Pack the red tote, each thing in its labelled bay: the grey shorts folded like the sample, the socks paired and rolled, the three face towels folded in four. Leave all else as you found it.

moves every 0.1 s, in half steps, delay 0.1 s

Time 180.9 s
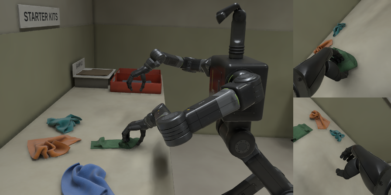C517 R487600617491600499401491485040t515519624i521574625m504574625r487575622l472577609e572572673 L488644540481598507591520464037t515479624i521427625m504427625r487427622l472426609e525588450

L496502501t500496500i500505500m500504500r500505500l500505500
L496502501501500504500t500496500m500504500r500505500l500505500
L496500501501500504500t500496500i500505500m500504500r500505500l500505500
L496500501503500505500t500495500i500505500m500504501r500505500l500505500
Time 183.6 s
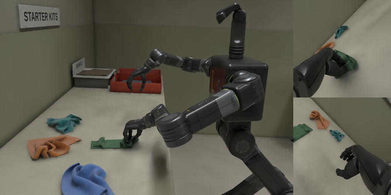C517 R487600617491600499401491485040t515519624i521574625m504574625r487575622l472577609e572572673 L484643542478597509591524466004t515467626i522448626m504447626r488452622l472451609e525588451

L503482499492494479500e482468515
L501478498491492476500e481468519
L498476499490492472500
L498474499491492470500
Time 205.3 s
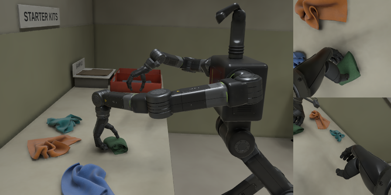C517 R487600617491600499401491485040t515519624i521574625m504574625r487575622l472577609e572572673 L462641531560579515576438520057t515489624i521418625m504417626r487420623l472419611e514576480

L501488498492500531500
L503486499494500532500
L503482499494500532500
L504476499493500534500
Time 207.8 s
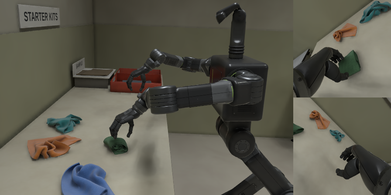C517 R487600617491600499401491485040t515519624i521574625m504574625r487575622l472577609e572571674 L475633531489599497596511524050t515485624i521421625m504421626r488420621l473418609e516567462

L515534499498500512500
L509536499498500508500
L504534499498500506500
L504530499499500504500
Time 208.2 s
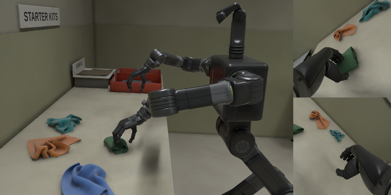C517 R487600617491600499401491485040t515519624i521574625m504574625r487575622l472577609e572571673 L477640531482598496595518524050t515485624i521421625m504421626r488420621l473418609e516570464

L504524499499500504500
L503516499
L503510499
Lm501500500
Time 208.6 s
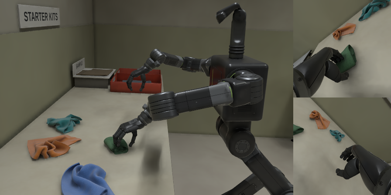C517 R487600617491600499401491485040t515519624i521574625m504574625r487575622l472577609e572571673 L477644531480598495595521523050t515485624i521421625m504420625r488420621l473418609e516574465

hold
hold
Lm500501500
hold
hold
Li501501500
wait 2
L499504497499500502500t500496500i500505500m500505500r500504500l500503500
L497504497498500506500t500495500r500505500l500504500
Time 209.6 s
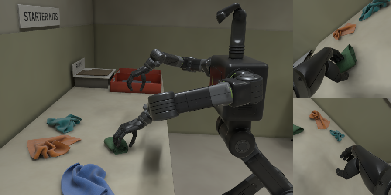C517 R487600617491600499401491485040t515519624i521574625m504574625r487575622l472577609e572571673 L477644531479598495595521524050t515485624i521421625m504420625r488420621l473418609e516574466

L497504497499502508500i500505500m500505500r500505500l500504500
L499504497499502508500t500496500i500505500m500505500r500505500l500504500
L497504497499500510500t500496500i500505500r500505500l500504500
L497502497497500510500i500505500m500504500r500505500l500504500e496500511
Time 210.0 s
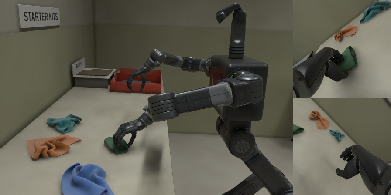C517 R487600617491600499401491485040t515519624i521574625m504574625r487575622l472577609e572571673 L476644531473596494593528523039t515480624i521426625m504426625r488426621l473424609e516575466

L497504497498500508500t500496500i500505500m500504500r500505500l500504500
L496502499498500508500t500496500i500505500m500504500r500505500l500505500
L496502499497500510500t500496500i500505500m500504500r500505500l500505500
L497502497497500510500t500496500i500505500m500504501r500505500l500505500
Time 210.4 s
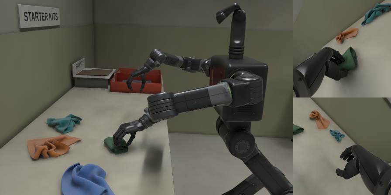C517 R487600617491600499401491485040t515519624i521574625m504574625r487575622l472577609e572571673 L474644531467594492591534523030t515476624i521432626m504431625r488432622l473430609e515575468

L497502497499500510500t500496500i500506500m500504501r500505500l500505500
L497502497499500508500t500496500i500506500m500504500r500505500l500505500
L497502497498500508500t500495500i500506500m500505500r500505500l500506500
L495500496498500506500t500495500i500507500m500505500r500505500l500506500
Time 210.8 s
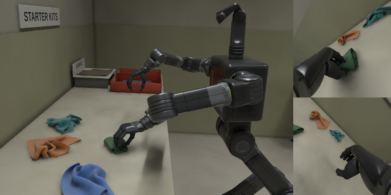C517 R487600617491600499401491485040t515519624i521574625m504574625r487575622l472577609e572571673 L474644530461591491589541522022t516473625i521437626m504435625r488438622l473436609e515576469

Lt499494500i500508499m500505500r500506500l500506500
L497500497t499493499i500509499m500506499r500506500l500506500
L499500496t499497499i500509499m500506500r500506499l500506500
L499500496i500503499m500506500r500507499l500506500
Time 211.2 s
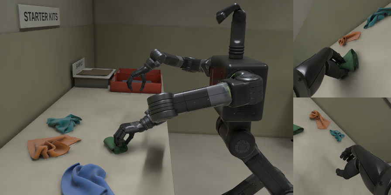C517 R487600617491600499401491485040t515519624i521574625m504574625r487575622l472577609e572571673 L473643530458590490588543522015t515471625i521442627m504440626r488443622l473444610e515576469

Lm500506499r500507499l500506500
L501502498t500496499m500507499r500506500
Lm500508499r500505500
Lt500489498i500506498m501504498r500502499l500499499
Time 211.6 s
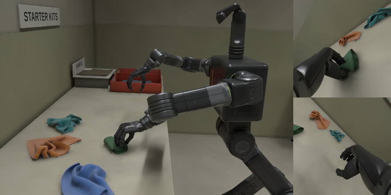C517 R487600617491600499401491485040t515519624i521574625m504574625r487575622l472577609e572571673 L472643530458590490588543522015t515473625i521442626m503444627r487450623l472450610e515576469

Lt501482496i499510497m501505497
Lt501477493i499512496m501506496l500499500
Lr501502500
Li499512496m501507497l500501500
Lt501481494
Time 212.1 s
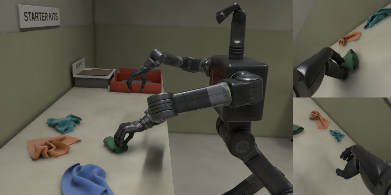C517 R487600617491600499401491485040t515519624i521574625m504574625r487575622l472577609e572571673 L472643530458590490588543522009t516468624i521444626m504444626r487450623l473449609e515576469

Lm500508497
Lr500503499l500501500
L501500496t501480494i500513496
L501494496
L501486496i499513495m501508496
L499476496t501479493i498513495m501509496e497478495
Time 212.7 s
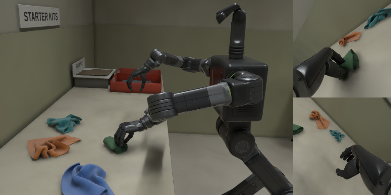C517 R487600617491600499401491485040t515519624i521574625m504574625r487575622l472577609e572571673 L472642530458590490588543522008t516468625i522445627m503445626r487451623l473451609e515575469

L497466495i498513495
L495456496m501508497
L494450500
L489440503
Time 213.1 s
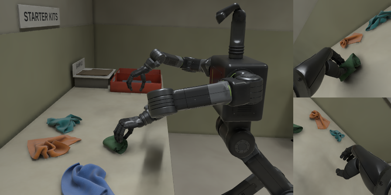C517 R487600617491600499401491485040t515519624i521574625m504574625r487575622l472577609e572571673 L472636530459591490588542522007t516468625i521446626m503446626r487452622l473451609e515572468

L486438504i499513495e497462497
L480438508501500498500e497460503
L479442514e497464510
L474444521e496470511
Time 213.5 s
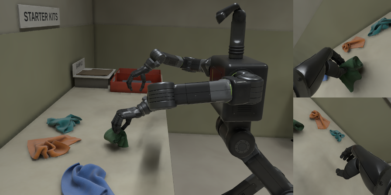C517 R487600617491600499401491485040t515519624i521574625m504574625r487575622l472577609e572571673 L469626531459591490588542522007t516468625i521446626m504446626r487452622l473451609e514565467

L474446523e496472518
L473450525e496474520
L469450526500500500500
L467454525501500498500
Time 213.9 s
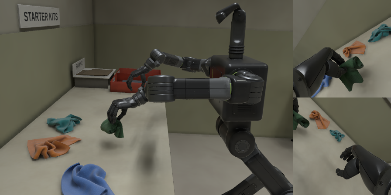C517 R487600617491600499401491485040t515519624i521574625m504574625r487575622l472577609e572571673 L463615536460591490588541522007t516468625i521446626m504446626r487452622l473451609e514559470

L464454528
L462458526501500498500
L460462527501502498500
L458464526e499484529
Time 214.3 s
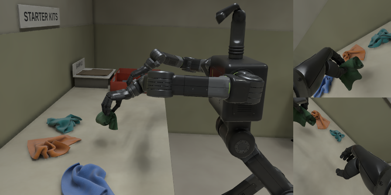C517 R487600617491600499401491485040t515519624i521574625m504574625r487575622l472577609e572571673 L456607541462592490589540522007t516468625i521446626m504446626r487452622l473451609e513556474

L458468526503502499500e499482535
L460472525e499488535
L463476522501500498500
L469482519
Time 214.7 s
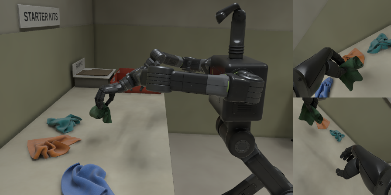C517 R487600617491600499401491485040t515519624i521574625m504574625r487575622l472577609e572571673 L447602546463592491590538521007t516468625i521446626m504446626r487452622l473451609e513553480

L474484515
L482488511
L490492505
L496494501
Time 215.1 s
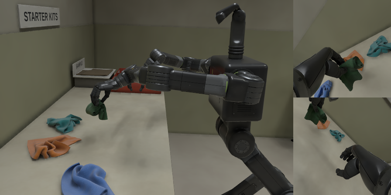C517 R487600617491600499401491485040t515519624i521574625m504574625r487575622l472577609e572571673 L442600549463593491590538521007t516468625i521446626m504446626r487452622l473451609e513553485

hold
hold
L503498499
hold
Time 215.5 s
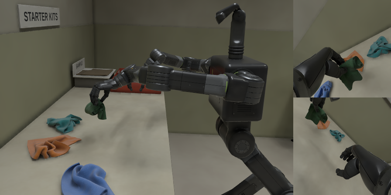C517 R487600617491600499401491485040t515519624i521574625m504574625r487575622l472577609e572571673 L442599550463593491590538521007t516468625i521446626m504446626r487452622l473451609e513553486

hold
L503498499
hold
L504498499
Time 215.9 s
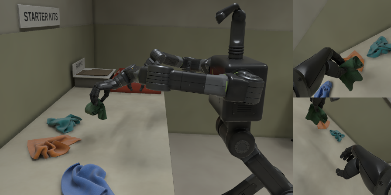C517 R487600617491600499401491485040t515519624i521574625m504574625r487575622l472577609e572571673 L442600550463592491590538521007t516468625i521446626m504446626r487452622l473451609e513553486

hold
hold
hold
hold
hold
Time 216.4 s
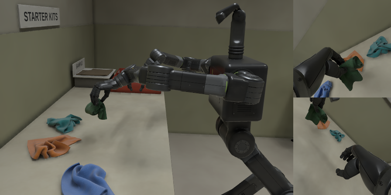C517 R487600617491600499401491485040t515519624i521574625m504574625r487575622l472577609e572571673 L442600550463592491590538521007t516468625i521446626m504446626r487452622l473451609e513553486

hold
hold
hold
hold
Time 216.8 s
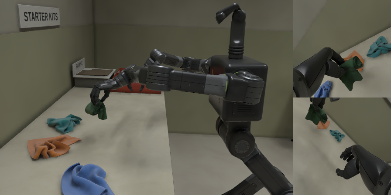C517 R487600617491600499401491485040t515519624i521574625m504574625r487575622l472577609e572571673 L442600550463592491590538521007t516468625i521446626m504446626r487452622l473451609e513553486

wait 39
L503494499501502503500
L503492499500502506500
L503486499498502514500
L504484499496502518500
L506480502496504520500
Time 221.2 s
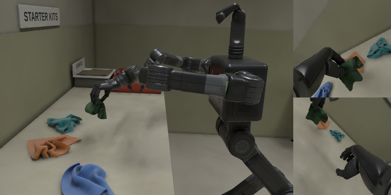C517 R487600617491600499401491485040t515519624i521574625m504574625r487575622l472577609e572571673 L442599550461592491589540521007t516468625i521446626m504446626r487452622l473451609e513553486

L504480501495504522500
L504480501497504522500
L504480501497502522500e503488505
L504480499497502522500
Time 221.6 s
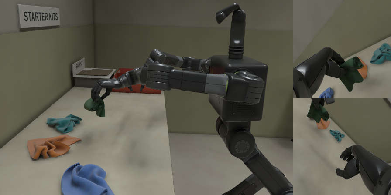C517 R487600617491600499401491485040t515519624i521574625m504574625r487575622l472577609e572571673 L442595551447584489583554517007t516468625i521446626m504446626r487452622l473451609e513552485

L504482499495502522500
L506488500497502516500
L504488501498502512500
hold
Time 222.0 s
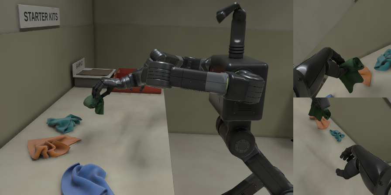C517 R487600617491600499401491485040t515519624i521574625m504574625r487575622l472577609e572571673 L442592551436576488575565514007t516468625i521446626m504446626r487452622l473451609e513551486

hold
hold
hold
hold
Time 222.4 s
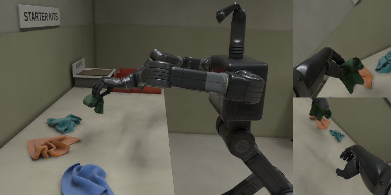C517 R487600617491600499401491485040t515519624i521574625m504574625r487575622l472577609e572571673 L442591551434574488573567513007t516468625i521446626m504446626r487452622l473451609e513551486

hold
hold
hold
L503498499499500502500
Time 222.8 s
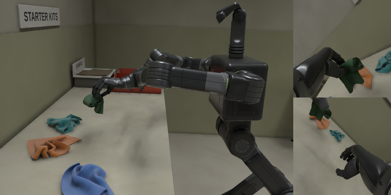C517 R487600617491600499401491485040t515519624i521574625m504574625r487575622l472577609e572571673 L442591551434575488573567513007t516468625i521446626m504446626r487452622l473451609e513551486

hold
hold
hold
hold
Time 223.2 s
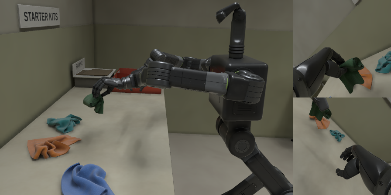C517 R487600617491600499401491485040t515519624i521574625m504574625r487575622l472577609e572571673 L442591551434574488573567513007t516468625i521446626m504446626r487452622l473451609e513551486

hold
hold
hold
hold
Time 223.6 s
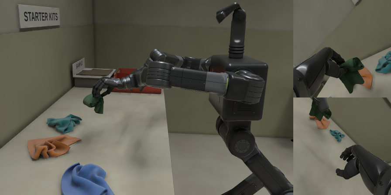C517 R487600617491600499401491485040t515519624i521574625m504574625r487575622l472577609e572571673 L442591551434574488573567513007t516468625i521446626m504446626r487452622l473451609e513551486

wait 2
B500499500
B500497500
B500494499
B501490499
B501487499
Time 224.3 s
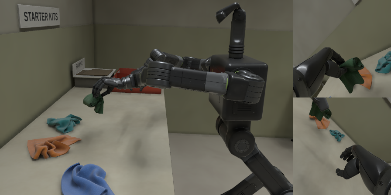C517 R487600618491600499401491485040t515519624i521574625m504574625r487575622l472577609e572571675 L442591552434574488573567513007t516468625i521446626m504446626r487452622l473451609e513551487

B501484499
B501481498
B502478498
B502476498
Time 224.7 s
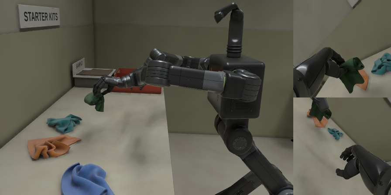C517 R487600625491600499401491486040t515519624i521574625m504574625r487575622l472577609e572571681 L442591559434574488573567513007t516468625i521446626m504446626r487452622l473451609e512551494

B502472498
B502469497
B503466497
B503464497
